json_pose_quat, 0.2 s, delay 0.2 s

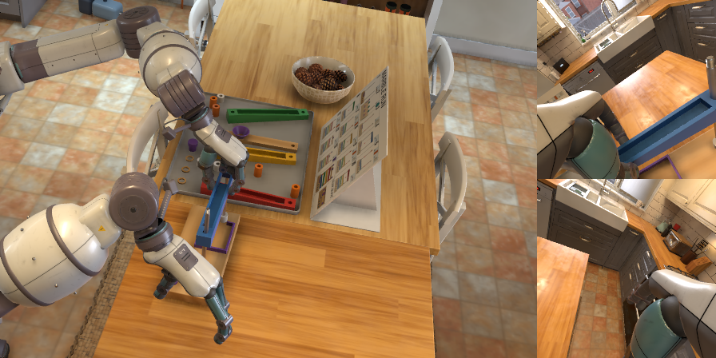R 777 -553 288, 0 0 -100, 87 -50 0, 119, tips 21 -14 152, 30 130 154, 6 130 155. L 804 -118 208, 0 0 -100, -99 14 0, 15, tips 21 -33 153, 23 -81 154, 9 -56 78. Base. Camera 816 -1384 1345, 6 75 -65, 99 3 12
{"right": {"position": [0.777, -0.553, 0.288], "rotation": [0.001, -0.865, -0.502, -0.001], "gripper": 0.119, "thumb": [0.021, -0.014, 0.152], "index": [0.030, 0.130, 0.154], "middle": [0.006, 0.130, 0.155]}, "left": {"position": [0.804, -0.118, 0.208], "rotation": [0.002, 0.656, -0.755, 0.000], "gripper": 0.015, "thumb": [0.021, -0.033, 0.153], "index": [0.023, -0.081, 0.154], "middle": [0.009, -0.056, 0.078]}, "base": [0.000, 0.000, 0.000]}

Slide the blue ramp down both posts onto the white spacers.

{"right": {"rotation": [0.001, -0.865, -0.502, -0.002]}, "left": {"position": [0.804, -0.118, 0.196], "rotation": [0.003, 0.655, -0.756, 0.000], "gripper": 0.000, "thumb": [0.024, -0.062, 0.144], "index": [0.028, -0.053, 0.144]}}
